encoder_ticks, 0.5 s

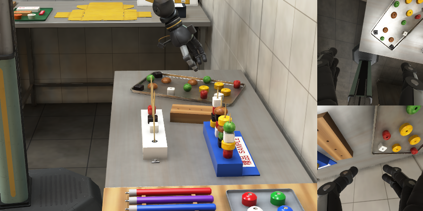R joints 73 66 -92 103 -55 -37 54, 593 -420 159, 48 -21 -85, 44 90 3, 52, tips 0 -35 145, 23 106 126, 0 34 147, -23 33 146. L joints 126 1 -109 92 -71 35 -89, 483 -54 405, 0 0 -100, 0 -100 0, 126, tips 0 76 145, 23 -74 147, 0 -74 147, -23 -74 147. Torso joints 848. Base. Camera 111 -2166 717, 18 91 -37, 98 -19 0
2882,2794,999,3215,1426,1633,2667,52,0,-35,145,23,106,126,0,34,147,-23,33,146,3484,2063,808,3095,1245,2451,1033,126,0,76,145,23,-74,147,0,-74,147,-23,-74,147,848,0,0,2048

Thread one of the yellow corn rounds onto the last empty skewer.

2848,2538,1009,2986,1399,1573,2740,52,0,-35,145,23,106,126,0,35,147,-23,33,147,3484,2062,809,3096,1244,2451,1034,126,0,76,145,23,-74,147,0,-74,147,-23,-74,147,848,0,0,2048
